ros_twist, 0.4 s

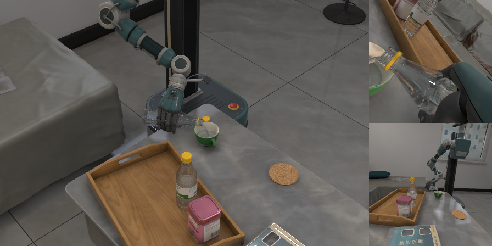R 272 -375 51, 16 -25 -95, 52 -80 30, 22, tips 16 26 122, 21 65 124, 4 61 123, -12 64 122, -27 87 110. Camera 1288 -1238 1249, -56 50 -66, 67 74 0

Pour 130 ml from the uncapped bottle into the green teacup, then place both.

twist: {linear: {x: 0.000, y: -0.001, z: 0.002}, angular: {x: -0.01, y: 0.01, z: 0.00}}
gripper: {position: 0.008}
thumb: {thumb_x: 0.000, thumb_y: 0.000, thumb_z: 0.000}
index: {index_x: 0.000, index_y: 0.000, index_z: 0.000}
middle: {middle_x: 0.000, middle_y: 0.000, middle_z: 0.000}
ring: {ring_x: 0.000, ring_y: 0.000, ring_z: 0.000}
little: {little_x: 0.000, little_y: 0.000, little_z: 0.000}
